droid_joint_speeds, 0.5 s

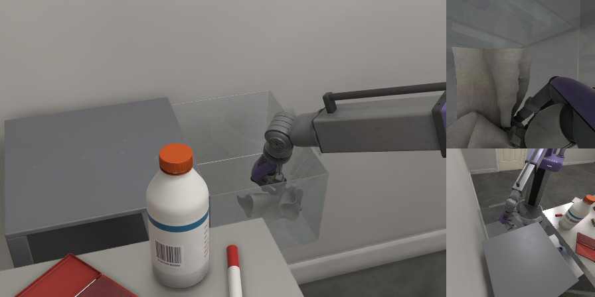R joints 3 65 222 -19 -52 -7, 707 -83 20, -38 -38 -84, 90 5 -43, 0, tips 21 43 121, 22 58 122, 5 43 120, -12 47 119, -28 49 106. Torso joints 696. Camera 282 907 942, 41 -69 -60, -85 -52 1

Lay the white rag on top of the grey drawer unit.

[0.10, 0.05, 0.074, 0.05, -0.03, -0.18, 1.00, 0.000, 0.000, 0.000, 0.000, 0.000, 0.000, 0.000, 0.000, 0.000, 0.000, 0.000, 0.000, 0.000, 0.000, 0.000, 0.000]
